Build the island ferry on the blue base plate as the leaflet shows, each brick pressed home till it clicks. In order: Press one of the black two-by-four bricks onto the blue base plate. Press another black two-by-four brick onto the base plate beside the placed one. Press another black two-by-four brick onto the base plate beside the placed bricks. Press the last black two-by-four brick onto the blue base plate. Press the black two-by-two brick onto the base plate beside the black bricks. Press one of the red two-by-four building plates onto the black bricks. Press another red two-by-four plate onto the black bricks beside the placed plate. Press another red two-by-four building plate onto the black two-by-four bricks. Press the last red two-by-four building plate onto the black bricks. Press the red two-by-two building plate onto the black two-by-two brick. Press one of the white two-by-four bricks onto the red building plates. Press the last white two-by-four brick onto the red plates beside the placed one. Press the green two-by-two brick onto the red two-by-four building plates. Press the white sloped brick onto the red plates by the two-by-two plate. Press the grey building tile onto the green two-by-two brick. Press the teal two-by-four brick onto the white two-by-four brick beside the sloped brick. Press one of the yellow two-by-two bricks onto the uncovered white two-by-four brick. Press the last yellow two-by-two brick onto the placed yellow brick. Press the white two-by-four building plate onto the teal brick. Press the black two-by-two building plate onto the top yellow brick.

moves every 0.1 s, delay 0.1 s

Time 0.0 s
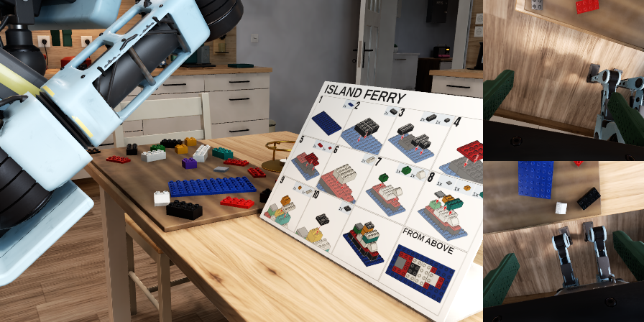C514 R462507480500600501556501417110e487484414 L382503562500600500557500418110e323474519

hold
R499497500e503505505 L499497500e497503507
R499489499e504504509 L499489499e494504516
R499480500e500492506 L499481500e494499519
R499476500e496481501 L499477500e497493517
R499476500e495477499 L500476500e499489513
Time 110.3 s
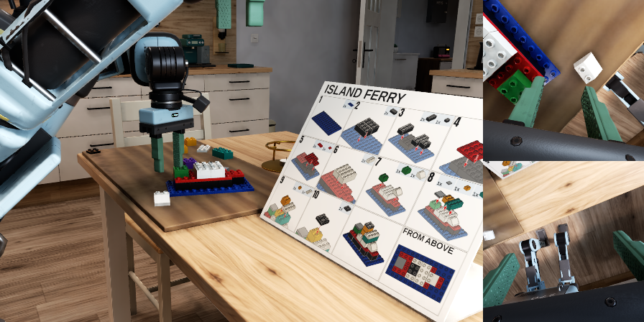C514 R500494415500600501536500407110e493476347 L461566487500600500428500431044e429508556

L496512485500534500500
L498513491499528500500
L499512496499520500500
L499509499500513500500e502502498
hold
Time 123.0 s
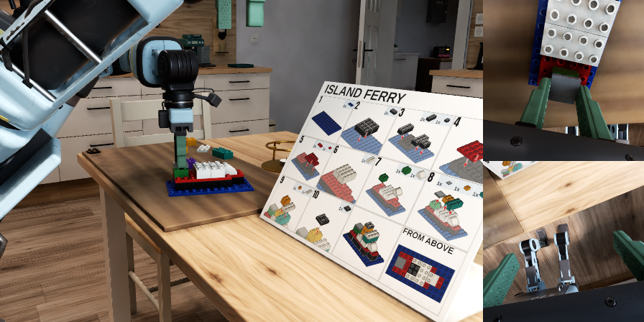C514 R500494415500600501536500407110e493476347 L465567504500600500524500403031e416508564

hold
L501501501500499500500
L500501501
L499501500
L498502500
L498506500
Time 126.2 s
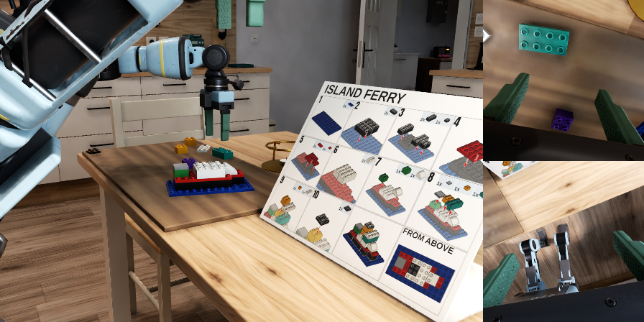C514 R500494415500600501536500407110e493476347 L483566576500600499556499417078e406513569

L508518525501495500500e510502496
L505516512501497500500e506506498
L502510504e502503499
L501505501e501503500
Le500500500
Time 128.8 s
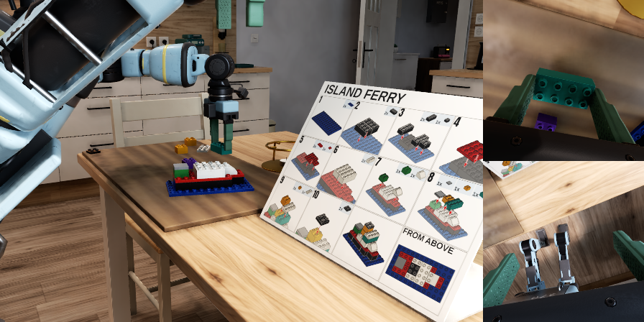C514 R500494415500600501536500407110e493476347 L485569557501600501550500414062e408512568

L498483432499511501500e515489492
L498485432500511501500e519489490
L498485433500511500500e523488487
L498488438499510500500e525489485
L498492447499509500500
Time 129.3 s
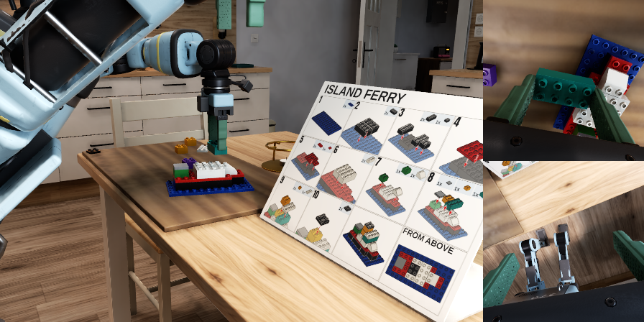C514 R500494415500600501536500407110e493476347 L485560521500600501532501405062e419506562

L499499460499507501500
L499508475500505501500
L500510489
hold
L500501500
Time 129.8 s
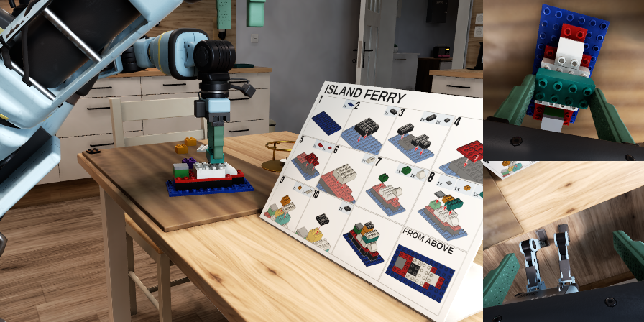C514 R500494415500600501536500407110e493476347 L485563509500600501525501403062e425506559

hold
hold
L502503501
L503505501499501499500
L502506501
L501505500
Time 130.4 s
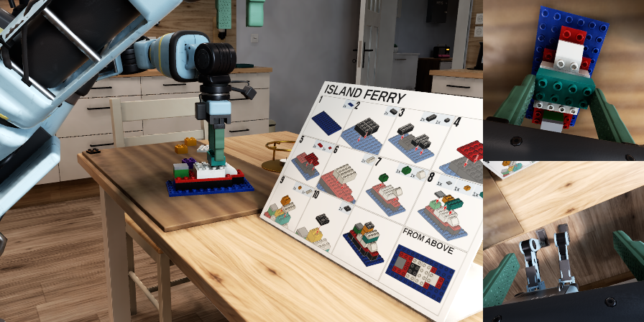C514 R500494415500600501536500407110e493476347 L486564509501600500524499403062e425508559

L500503500
hold
hold
L500501500500499500500
L499501501
L498501500
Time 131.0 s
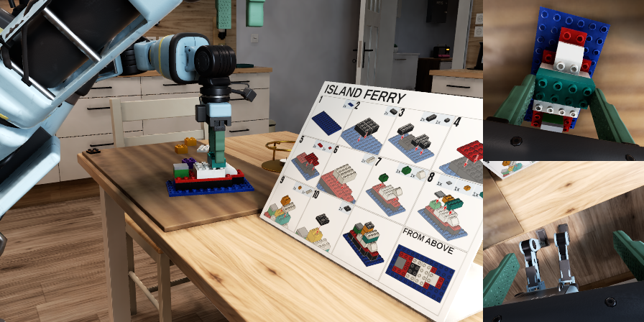C514 R500494415500600501536500407110e493476347 L485565509501600500525499403062e425508559

L496502499
L497507500
L499511501
L499516501
L499520501
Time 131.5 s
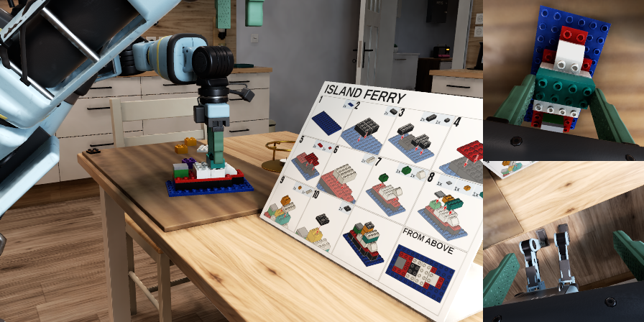C514 R500494414501600501536501407110e493476347 L485566509502600500525499403063e425509560

L499518501
hold
hold
L499510501e502499500
L499504500500500502514
L499503500
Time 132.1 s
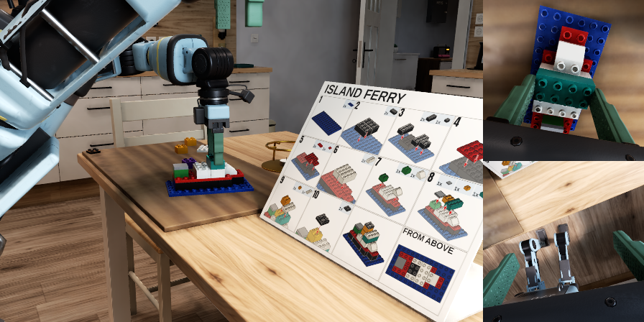C514 R500494415500600501536500407110e493476347 L485567509501600500525500403069e425508559

L500500500
hold
L500498500
L500491500
L499483502500500500470
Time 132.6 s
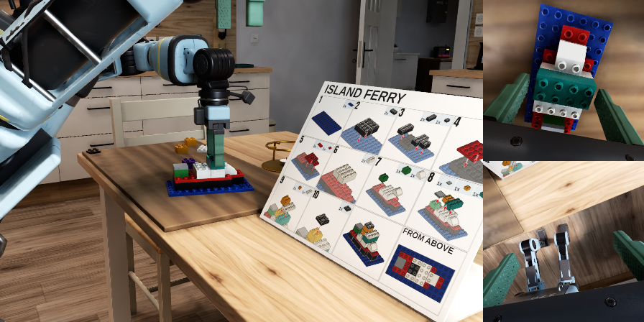C514 R500494415500600501536500407110e493476347 L485565509500600500525500403076e425508559

L495479515500499500500
L489480531500498500500
L483488548500497500500
L479498560500496500500e455505522
L477504565500496500500e452507520
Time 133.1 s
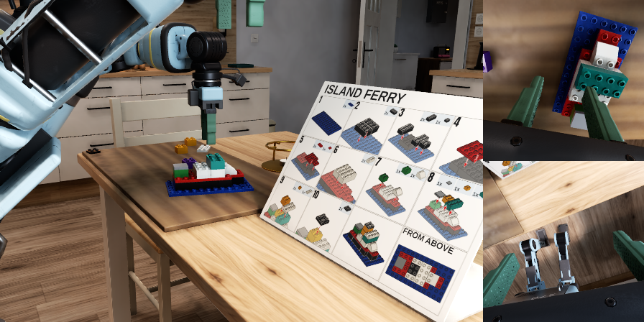C514 R500494415500600501536500407110e493476347 L478558528500600500529500404046e410507567

L477505565500496500500e455510516
L477507565500496500500e457513513
L478508565500496500500e462512509
L477508565501497500500e466510506
L477509564501497501500e471509504
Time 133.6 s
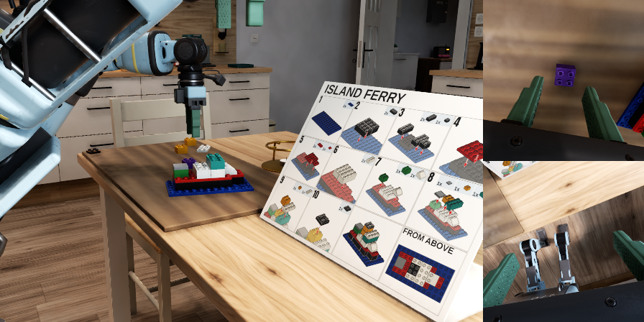C514 R500494415500600501536500407110e493476347 L464561563501600499535499406046e387513572

L478510564500496500500e476508502
L479512562500496500500e481507501
L481514554501496500500e487506501
L486516542501497500500
L492518526501498500500
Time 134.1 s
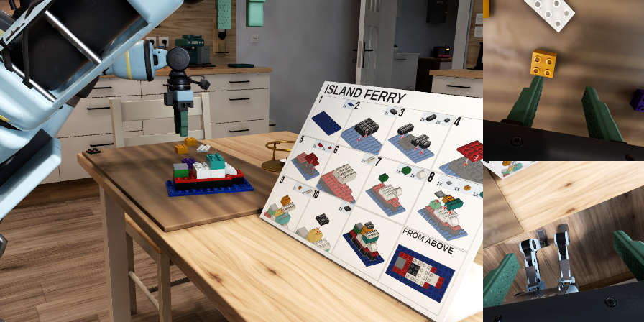C514 R500494415500600501536500407110e493476347 L453568593500600499541499409046e378517573

L496518512
L499511504
hold
hold
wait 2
L503505499
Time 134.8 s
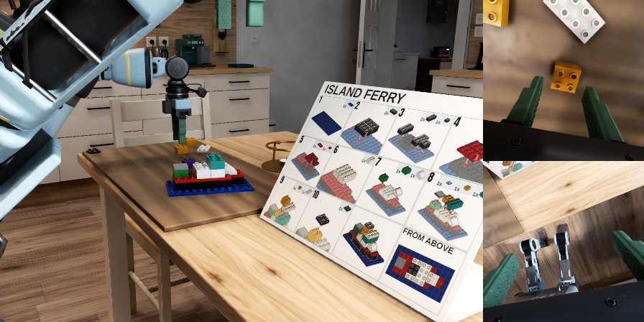C514 R500494415500600501536500407110e493476347 L452573596500600500542500409046e377518573

L505510500
L504514500
L501515500
L500510500
hold
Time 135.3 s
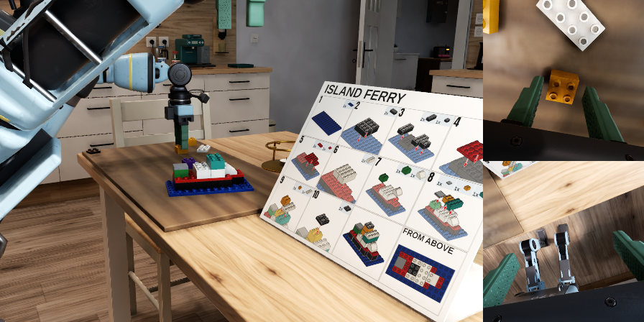C514 R500494415500600501536500407110e493476347 L453579596500600500542500409046e379519573

hold
hold
L500500500500500500473
hold
hold
hold
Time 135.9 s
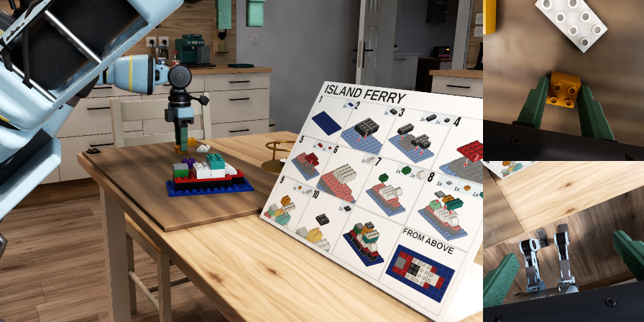C514 R500494415500600501536500407110e493476347 L453579596500600500542500409031e379519573

L501496495
L502489486
L506484473500501500500
L509483459500502501500
L512483449500503501500e507492501
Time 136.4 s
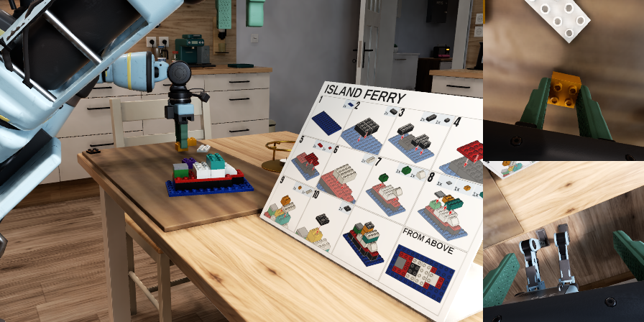C514 R500494415500600501536500407110e493476347 L455574588500600500541500409030e379518573

L513484444500504500500e511491499
L513485442500504500500e515492499
L513485441499503500500e520492498
L513485441499503500500e524491497
L513485442500504500500e529489495
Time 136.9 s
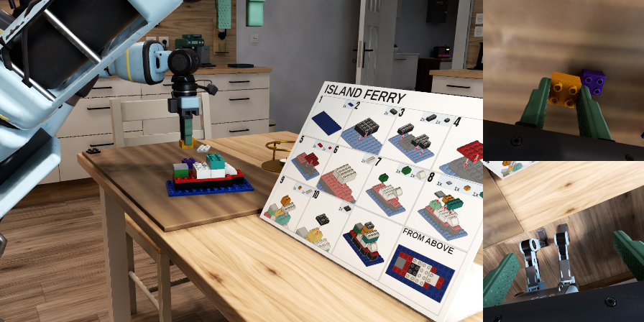C514 R500494415500600501536500407110e493476347 L463566558500600501536500407030e388513572

L513486441500504501500e534488493
L513486441499504501500e535486491
L513487442499504500500
L513488441500504500500
L512491446500503500500
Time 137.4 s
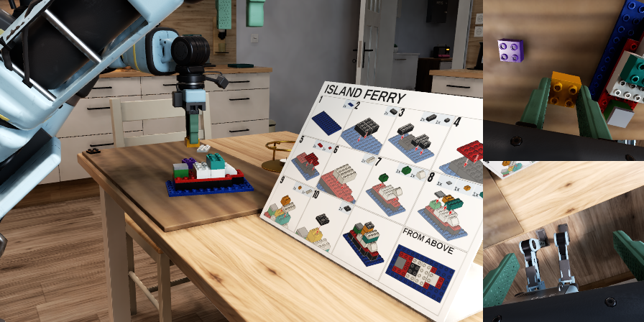C514 R500494415500600501536500407110e493476347 L471558526500600501529501404030e408507567

L511494453499503500500e533489483
L508500465499502500500
L504507480
L502509491500501500500
hold
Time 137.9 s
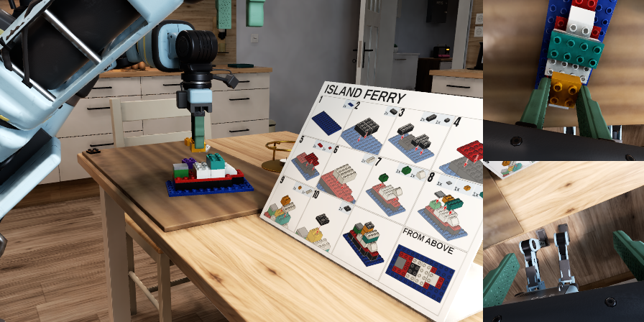C514 R500494415500600501536500407110e493476347 L475558507499600501525501403030e420504561

hold
hold
L501506500499500499500
L502511500
L503513501
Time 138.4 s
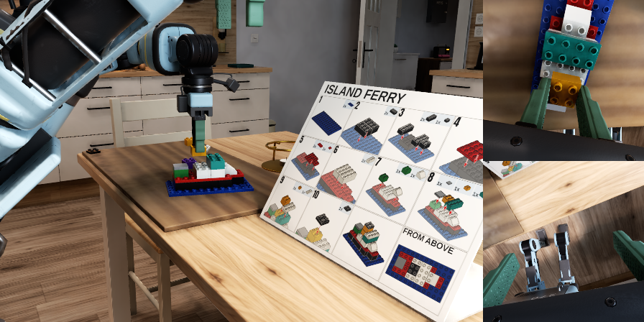C514 R500494415500600501536500407110e493476347 L476561507500600500524500403030e420506562

L503511501
L502509501
L501506500
hold
L500501500
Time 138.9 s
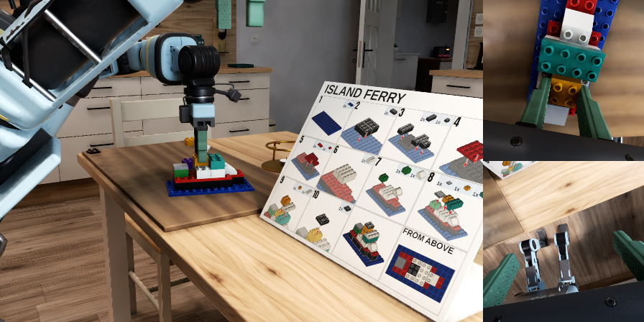C514 R500494415500600501536500407110e493476347 L477565507500600500524500403030e421508562

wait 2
L500501501500499500500
hold
L502502501
L503503501
L502506501
